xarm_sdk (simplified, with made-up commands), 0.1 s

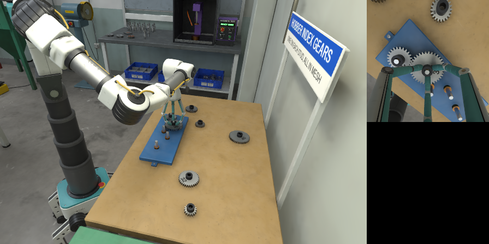R 485 -249 52, 1 -1 -100, -46 -89 0, 24, tips 0 -21 199, 15 9 199, -14 8 199. Base. Camera 22 -1080 694, 44 70 -56, 86 -52 3
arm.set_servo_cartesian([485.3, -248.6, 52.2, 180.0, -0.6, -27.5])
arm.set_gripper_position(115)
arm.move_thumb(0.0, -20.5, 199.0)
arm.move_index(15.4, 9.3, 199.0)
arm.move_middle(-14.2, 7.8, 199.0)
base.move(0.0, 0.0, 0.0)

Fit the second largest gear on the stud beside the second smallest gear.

arm.set_servo_cartesian([484.7, -248.3, 65.8, 179.8, -0.6, -27.6])
arm.set_gripper_position(124)
arm.move_thumb(0.0, -21.5, 199.0)
arm.move_index(15.6, 9.8, 198.6)
arm.move_middle(-14.6, 8.4, 198.8)
base.move(0.1, -0.1, 0.0)
